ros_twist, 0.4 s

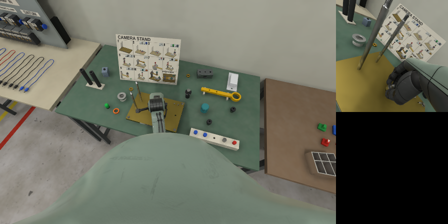R 597 43 47, 2 0 -100, 100 0 2, 12, tips 20 38 149, 31 70 150, 8 70 150, -14 52 67. Base. Camera 96 -4 882, 49 -3 -87, -6 -100 0

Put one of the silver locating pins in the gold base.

twist: {linear: {x: 0.001, y: 0.000, z: -0.026}, angular: {x: 0.00, y: 0.00, z: 0.00}}
gripper: {position: 0.000}
thumb: {thumb_x: 0.000, thumb_y: 0.000, thumb_z: 0.000}
index: {index_x: 0.000, index_y: 0.000, index_z: 0.000}
middle: {middle_x: 0.000, middle_y: 0.000, middle_z: 0.000}
ring: {ring_x: 0.000, ring_y: 0.000, ring_z: 0.000}
cmd_vel: {linear: {x: 0.000, y: 0.000}, angular: {z: 0.000}}
